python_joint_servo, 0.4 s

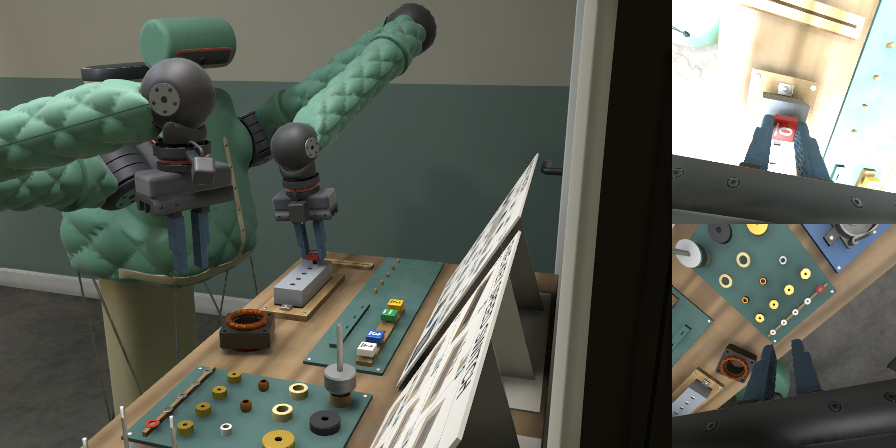R joints 134 77 -116 100 -78 105 -141, 658 -622 198, 0 0 -100, -29 -96 0, 18. L joints 123 4 -109 110 -67 73 19, 557 -195 64, 8 12 -99, 97 22 11, 23. Torso joints 486. Camera 1260 -1222 491, -51 81 -29, 85 53 -1
right.servo_j([2.344, 1.346, -2.027, 1.744, -1.367, 1.836, -2.461])
right.gripper.move(0.018)
left.servo_j([2.153, 0.074, -1.911, 1.926, -1.165, 1.269, 0.331])
left.gripper.move(0.023)
torso.move(0.486)

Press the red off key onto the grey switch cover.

right.servo_j([2.344, 1.345, -2.027, 1.744, -1.366, 1.836, -2.460])
left.servo_j([2.110, 0.121, -1.888, 1.935, -1.157, 1.220, 0.310])
left.gripper.move(0.012)
